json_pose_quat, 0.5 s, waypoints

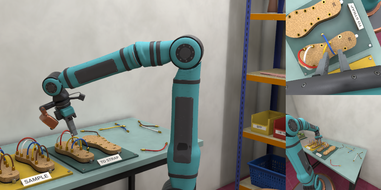R 438 259 126, -7 -30 -95, -98 18 1, 24. Camera -980 1003 627, 77 -61 -21, -62 -79 1
{"arm": {"position": [0.438, 0.259, 0.126], "rotation": [0.125, 0.635, -0.756, 0.096], "gripper": 0.024}}

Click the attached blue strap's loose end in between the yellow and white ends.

{"arm": {"position": [0.449, 0.225, 0.126], "rotation": [0.078, 0.243, -0.967, 0.014]}}
